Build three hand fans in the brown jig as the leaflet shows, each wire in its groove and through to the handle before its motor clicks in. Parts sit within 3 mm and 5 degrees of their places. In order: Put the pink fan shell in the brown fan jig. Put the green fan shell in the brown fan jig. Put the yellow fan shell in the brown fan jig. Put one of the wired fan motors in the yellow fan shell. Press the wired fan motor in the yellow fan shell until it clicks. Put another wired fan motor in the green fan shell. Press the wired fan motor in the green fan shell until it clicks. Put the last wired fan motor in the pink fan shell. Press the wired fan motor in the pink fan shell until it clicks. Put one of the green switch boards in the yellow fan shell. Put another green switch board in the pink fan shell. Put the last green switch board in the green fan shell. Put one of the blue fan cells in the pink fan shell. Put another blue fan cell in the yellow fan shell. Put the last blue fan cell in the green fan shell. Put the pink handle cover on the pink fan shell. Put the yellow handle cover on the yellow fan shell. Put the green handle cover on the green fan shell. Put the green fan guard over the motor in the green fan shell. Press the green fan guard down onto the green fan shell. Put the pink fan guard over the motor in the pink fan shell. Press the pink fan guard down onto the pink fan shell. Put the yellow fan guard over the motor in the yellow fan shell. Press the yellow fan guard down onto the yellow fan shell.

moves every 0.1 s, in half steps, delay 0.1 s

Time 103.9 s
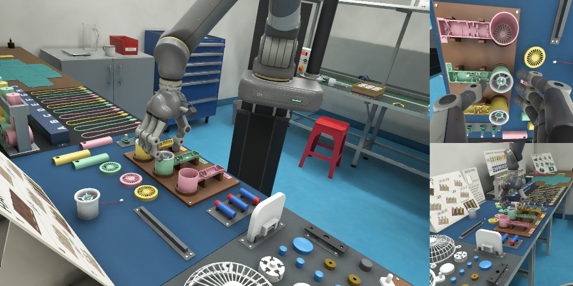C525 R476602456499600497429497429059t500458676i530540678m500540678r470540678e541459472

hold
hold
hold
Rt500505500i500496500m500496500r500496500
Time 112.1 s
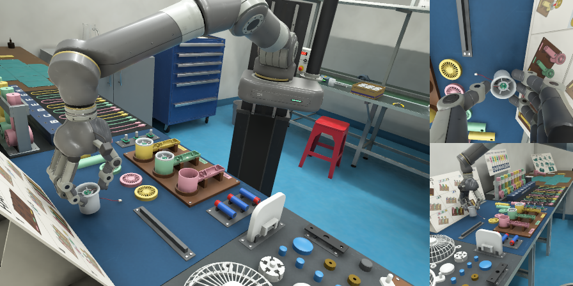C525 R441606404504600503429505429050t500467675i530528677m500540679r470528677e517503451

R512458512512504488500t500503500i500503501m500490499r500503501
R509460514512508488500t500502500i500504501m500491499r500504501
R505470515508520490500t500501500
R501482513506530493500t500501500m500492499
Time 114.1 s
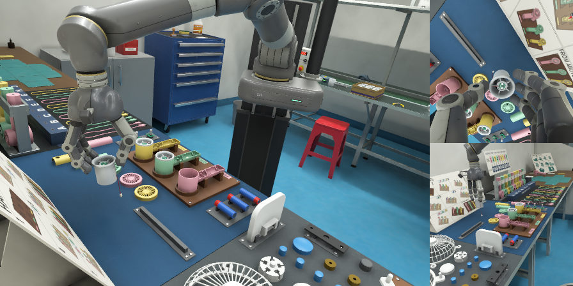C525 R447593413506600500401506492052t500463676i530532678m500538679r470532678e525493451

R518502501496500539500r500501500
R517504503498500538500e607492483
R516506501498500538500t500505500i500499500m500492499r500500499e605504484
R515508500498500538500t500508498i500498499m500491498r500498499e597508490
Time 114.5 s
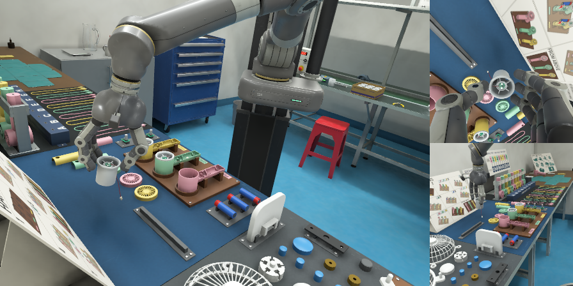C525 R450594414478597498403478492052t500462676i530533678m500538679r470533678e547488448

R513508500498500534500t500509498i500497499m500491498r500497499
R510510502498500529500i500498500r500498500
R498510501499500527500t500507499m500492498r500499500
R486512498498500525500t500505499
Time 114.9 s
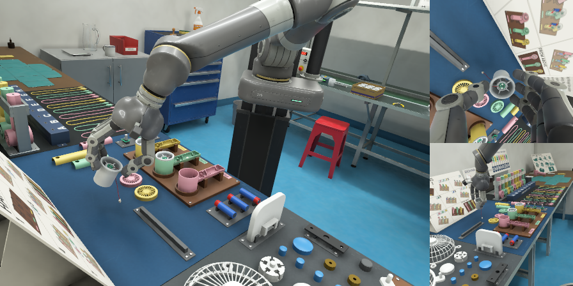C525 R452596414455589496411455493051t500464676i530531677m500538679r470530677e565490446

R474514497499500522500t500504499i500501500m500493498r500501500
R466516498498500521500t500503500m500493499r500502500
R470518496499498516500t500502500i500502500
R478518499498500510500
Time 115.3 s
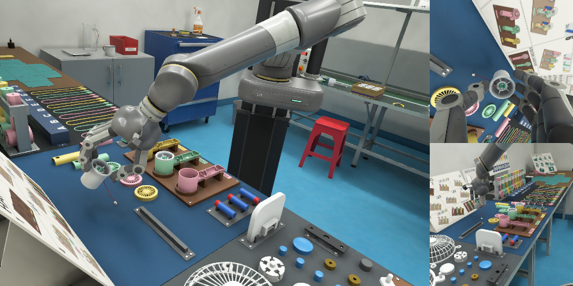C525 R445599413441581495420441493052t500463676i530532677m500538678r470531677e570497443

R493520499498500505500t500505499m500492499
R504522500t500506499i500499500r500499500
R514524502t500507499m500492499
R519524502
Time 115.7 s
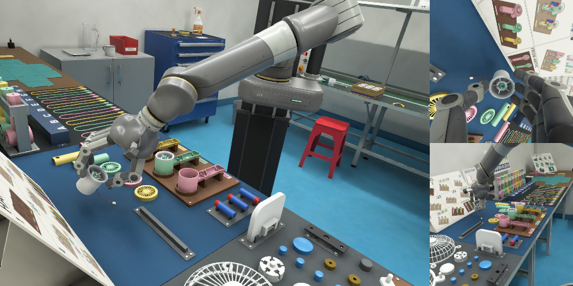C525 R444603413438579495422438493052t500463676i530532677m500537678r470532677e569501442

R518520501
R516514501t500504499m500493499
R510508502t500503499i500501500r500501500
R503500501m500494499
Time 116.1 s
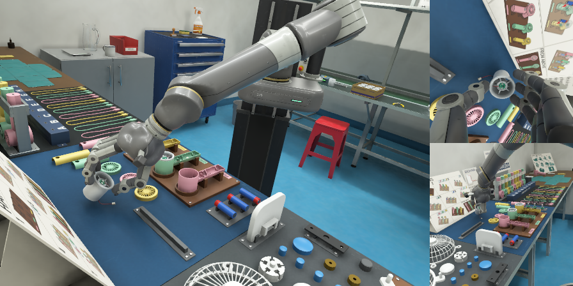C525 R448607413438579494422438493051t500463676i530532677m500538679r470531677e571502442

R500486500501500493500t500502500i500502501r500502501
R502472499502500486500
R498458501502500477500t500504499m500492498r500501500
R496448500503500468500i500499500r500499500
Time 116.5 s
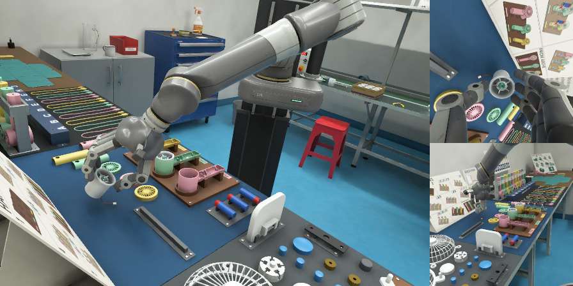C525 R449603413444583495417444492052t500462676i530533678m500538679r470533678e570499443

R493444499503500463500m500494499e435454517
R494450501504500465500
R498470501503500479500t500505499m500493499
Rm500494499
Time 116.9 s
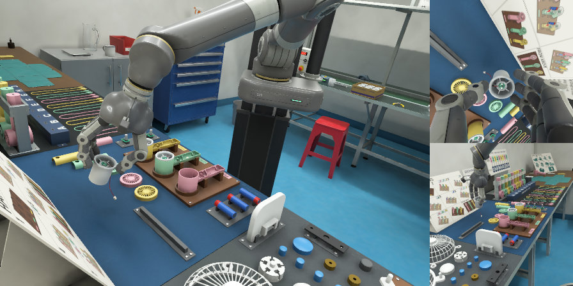C525 R448593413466594497406466492052t500462676i530533678m500537679r470532678e558489447

hold
hold
Rt500504500
hold
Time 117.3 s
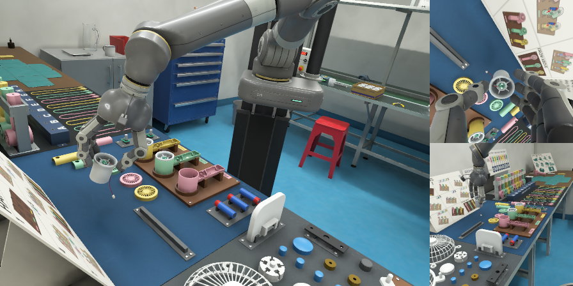C525 R448592413467594497406467492052t500462676i530533678m500537679r470532678e556488447

R498498501
Rt500503499i500501500r500501500
Rm500495499
hold
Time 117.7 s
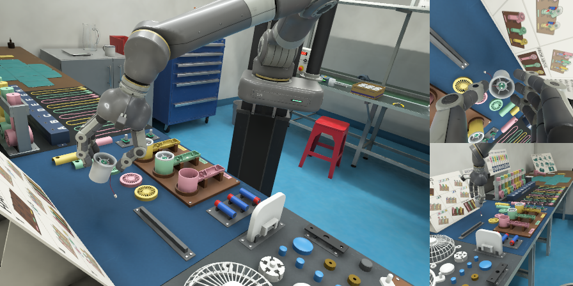C525 R448592413467594497406467492052t500462676i530533678m500537679r470532678e556488447

hold
Rt500505499i500499499m500493499r500499500
R501498502t500507499i500498500m500492499r500498500
R504488505500496496500t500508499
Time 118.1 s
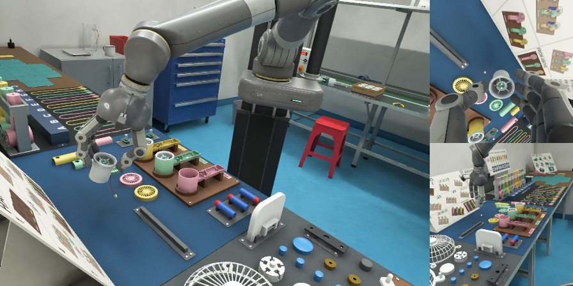C525 R448592413467594497406467492052t500462676i530533678m500537679r470532678e556488447

R510476507500490491500i500499500
R513466509501484488500t500505499m500493499
R518462511503482483500t500503500i500501500r500501500
R526462514504478480500m500494499
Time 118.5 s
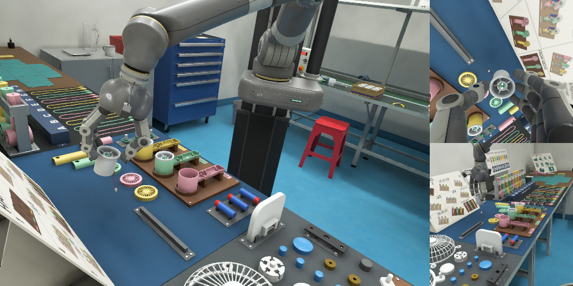C525 R451586415474597495405474483051t500464676i530532678m500538679r470531678e554482450

R535464519506476480500t500502500r500502500
R549476524506476480500i500501500
R557488524507478481500t500502499i500501500
R560494525508478483500r500501500
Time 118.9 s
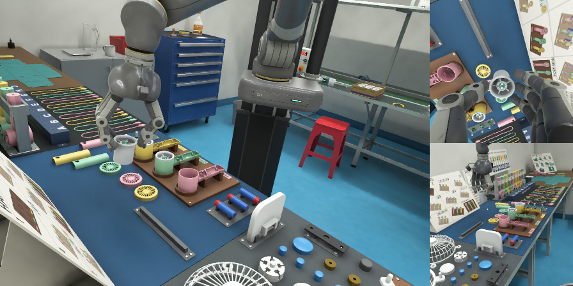C525 R460580419489599496407489465052t500463677i530533678m500538679r470532678e550472458

R563498526509480482500i500501500m500495499
R563500526509480482500
R561500522508480485500t500505499i500499500m500493499r500499500e512486512
R558502520509484487500t500507499r500498500
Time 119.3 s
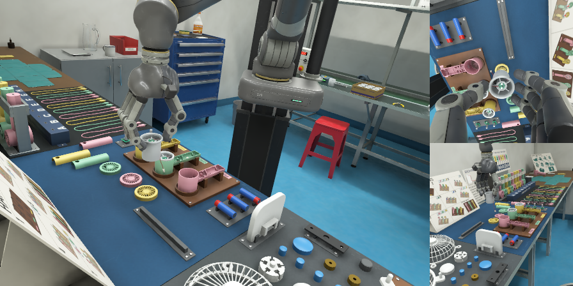C525 R474579425501600501413502450052t500462676i530533678m500538679r470533678e552466463

R551506520508486490500i500498499m500492498
R543508517507490490500
R535508514506492493500t500505499m500493499
R527506510t500503499i500501500m500494499r500501500
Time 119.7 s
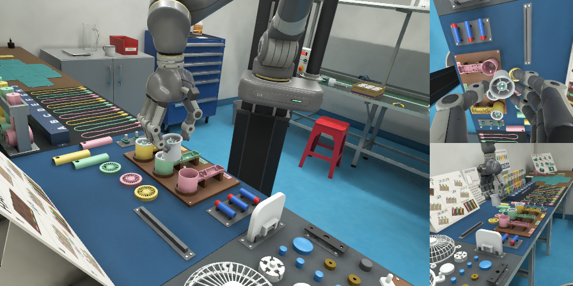C525 R485581429508599506419510442051t500463676i530531677m500538679r470531678e555464465

R519504507503498497500
R509502505501498497500t500502500i500502501m500494499
Rr500501500
Rt500504500m500493499
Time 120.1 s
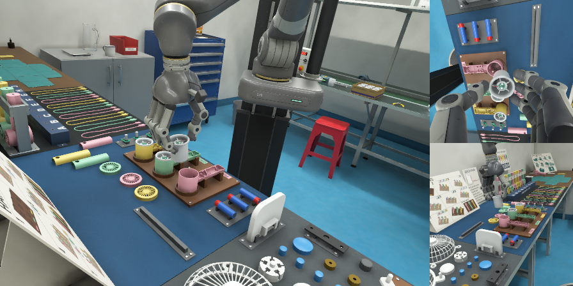C525 R488582430510599508421512440052t500463676i530533678m500538679r470532678e556463466

Rt500504499
Rm500494499
hold
Rt500503499m500495499
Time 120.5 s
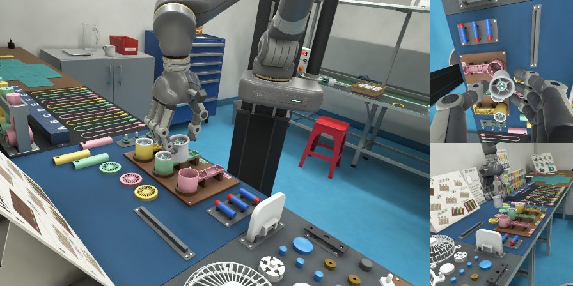C525 R488582430510599508421513440052t500463676i530533678m500538679r470532678e556463466

hold
R500502500t500504499i500499500m500494499
R500512500t500505499m500493499r500499500
R499524498t500506499m500492499
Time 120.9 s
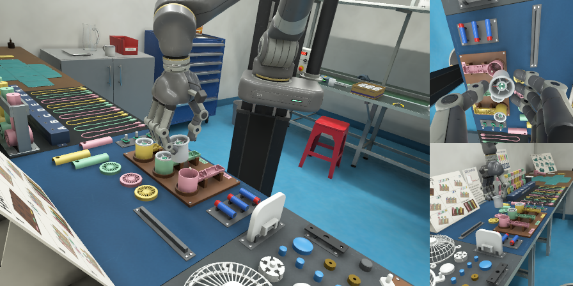C525 R488582430510599508421513441052t500462676i530533678m500538679r470532678e556463466

R499532498498498501500
R502532499m500493499
R505526506t500504500m500494499
R509518509498500501500t500503500r500501500
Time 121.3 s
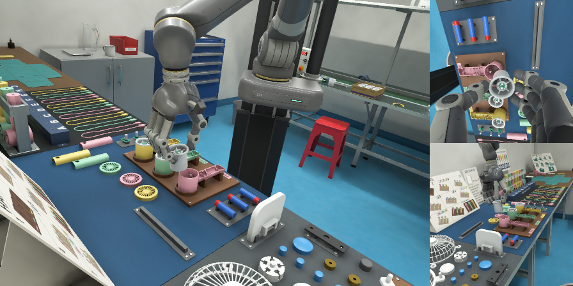C525 R488589430510599507421512440051t500463676i530533678m500538679r470532678e555465463

R510510511i500501500
R513502514t500503499m500495499
R512500512
R511500510t500502499r500501500
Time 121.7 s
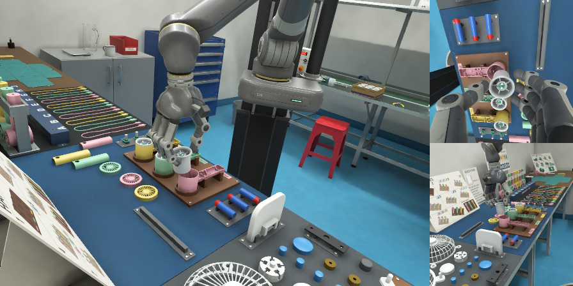C525 R491591433509599506421511440052t500462676i530533678m500538679r470532678e556465464

R507500506
R503500503t500504500m500493499r500500499
R501502502t500507499i500498500r500498500
R501506502t500509498i500497499m500492498r500497499
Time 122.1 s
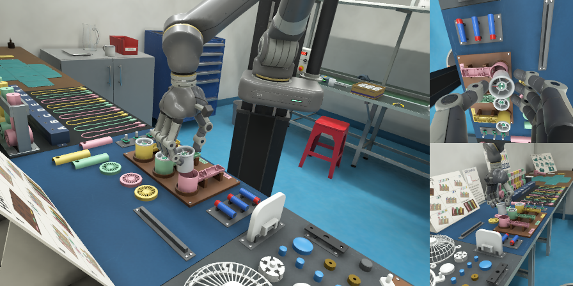C525 R492591434509599506421511440052t500462676i530533678m500537679r470533678e557463465

R502506504495500509500
R503506503488500517500t500506499i500499500m500493499r500499500e533482518
R507502506484500518500t500503499i500501500r500501500
R508502507486500517500t500502500m500493499r500502501
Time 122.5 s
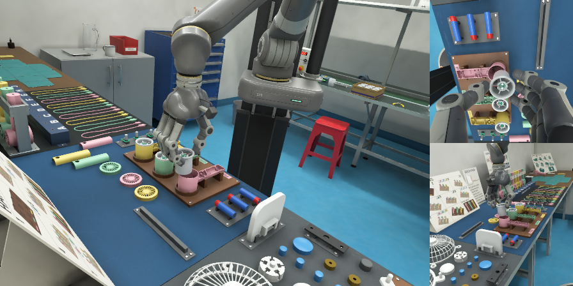C525 R493593435502600500421501439051t500464676i530531677m500538679r470531677e560462467

R505504506491500513500i500502501
R505502506t500502500m500494499
R507502506497500503500i500501500
R505502506497500503500
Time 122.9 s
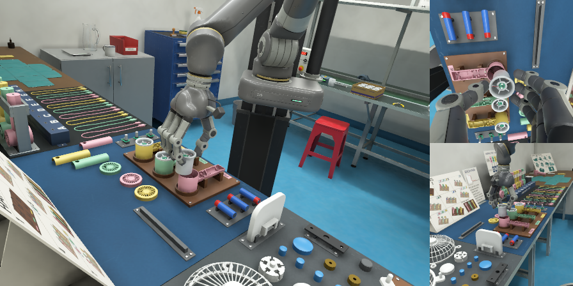C525 R494593436494600495421492439052t500462676i530533678m500538679r470532678e564458471

R503500503499500503500r500501500
Ri500501500
hold
Rt500504499i500500501m500493499r500499500
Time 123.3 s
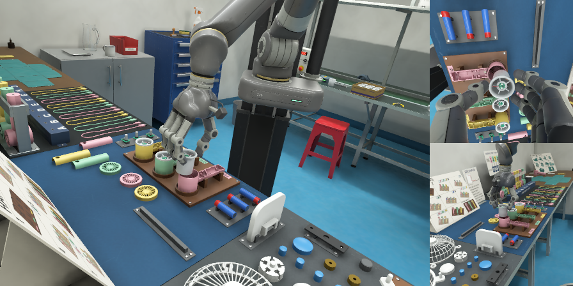C525 R494593436492599494421490440052t500462676i530533678m500538679r470533678e565457472

R501500502t500505499i500499500
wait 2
Rt500504500m500494499
Rt500503500i500501500r500501500
R502500499500496500500m500495499
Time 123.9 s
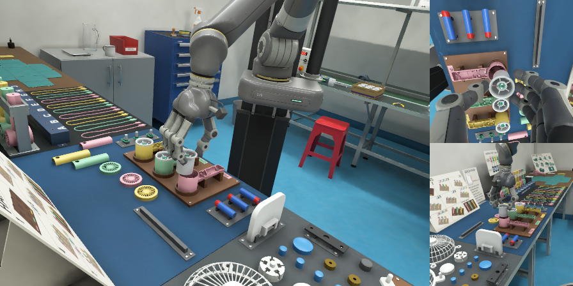C525 R494593436492599494421490439052t500463676i530532678m500538679r470532678e565457472

R506500499499492498500t500502499
R507500501499490498500
R507500501499490498500
R508502498500488500500t500504499m500494499
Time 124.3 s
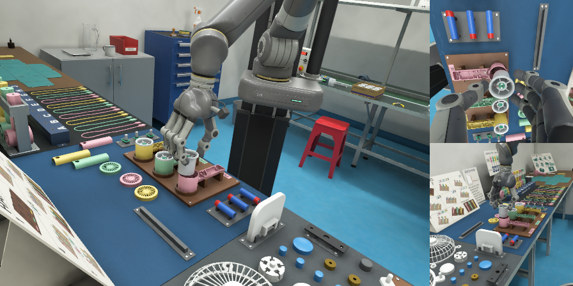C525 R495594436493600493424490435052t500462676i530533678m500537679r470533678e564456473

R508502498500484500500t500507499i500499500m500493499r500498500
R504502500500476500500t500509498i500497499m500492498r500497499
R501502502500466500500
R499502503502462499500t500507499i500499500r500499500
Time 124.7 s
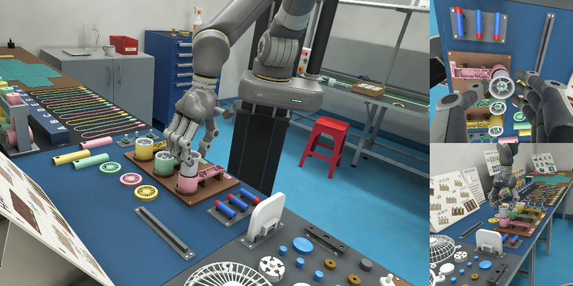C525 R497594436494600492434490426051t500463676i530533678m500537679r470532678e562455475

R501502502502462499500t500504499m500493498r500501500
R500502500503464497500t500503500i500502501m500493499
R497502499505472497500t500502500r500502500
R497504497505498497500m500494499e505512482
